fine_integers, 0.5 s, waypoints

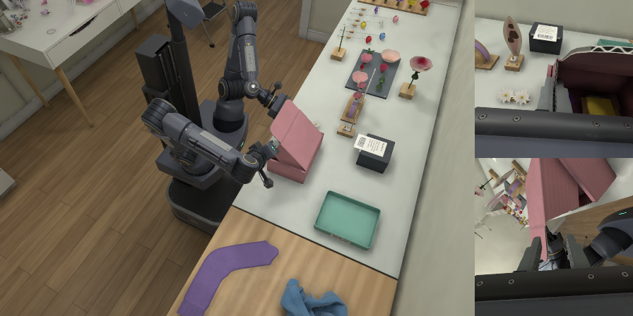R 410 -143 205, 2 86 -51, -62 -39 -68, 36. L 430 92 132, 93 2 -36, 4 -100 3, 2. Base. Camera 668 -806 1117, -30 50 -81, 88 46 -4
41017,-14279,20495,-20081,7154,3828,3635,43043,9248,13228,25863,762,17688,230,0,0,0

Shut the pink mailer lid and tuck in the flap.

38204,-12824,22196,-15753,7294,4135,3635,43039,9237,13258,25804,791,17755,3,-2,-4,0
